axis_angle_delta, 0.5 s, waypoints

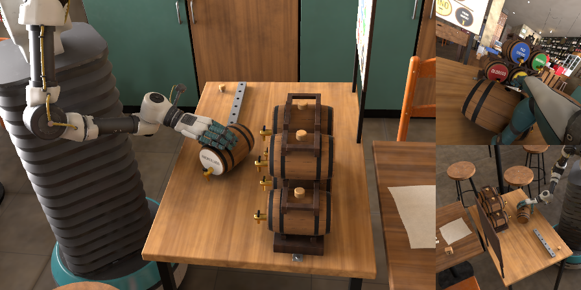R 325 -428 79, 45 -31 -84, 32 -82 48, 96, tips 15 -21 117, 21 115 119, 5 116 119, -12 116 116, -28 112 97. Base. Camera -152 -1434 918, 34 72 -60, 87 -49 -10

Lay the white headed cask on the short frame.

position: 1.1 -0.8 -2.1; thumb: 0.0 0.0 0.0; index: 0.0 0.0 0.0; middle: 0.0 0.0 0.0; ring: 0.0 0.0 0.0; little: 0.0 0.1 -0.1
base: 0.0 0.0 0.0
